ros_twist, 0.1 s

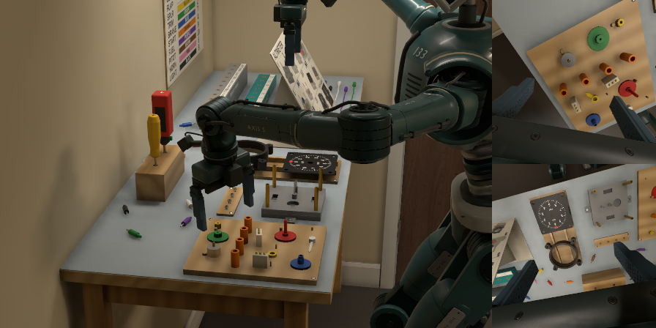R 408 -88 315, 0 0 -100, 0 100 0, 110. L 483 343 106, -4 -12 -99, -62 -77 12, 110. Base. Camera 181 1768 809, 17 -91 -38, -98 -18 -1

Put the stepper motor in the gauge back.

right_twist: {linear: {x: 0.000, y: 0.000, z: 0.000}, angular: {x: 0.00, y: 0.00, z: 0.00}}
right_gripper: {position: 0.110}
left_twist: {linear: {x: 0.071, y: -0.033, z: 0.023}, angular: {x: 0.30, y: -0.02, z: -0.29}}
left_gripper: {position: 0.110}
cmd_vel: {linear: {x: 0.000, y: 0.000}, angular: {z: 0.00}}
